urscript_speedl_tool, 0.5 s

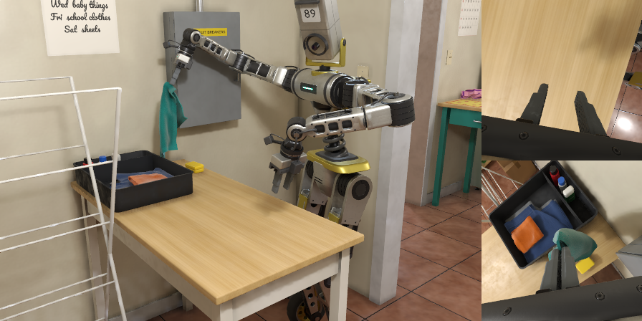R -292 221 1951, -42 89 -17, -23 8 97, 2. L 122 490 1370, -20 95 24, 76 0 65, 40. Base. Camera 631, 0 28 96, 100 1 0

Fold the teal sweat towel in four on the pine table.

speedl(in_tool([0.000, 0.000, 0.000, 0.00, 0.00, 0.00]), a=5) # right
rq_move(255) # right
speedl(in_tool([0.000, 0.000, 0.000, 0.00, 0.00, 0.00]), a=5) # left
rq_move(161) # left
set_base([0.000, 0.000, 0.000])
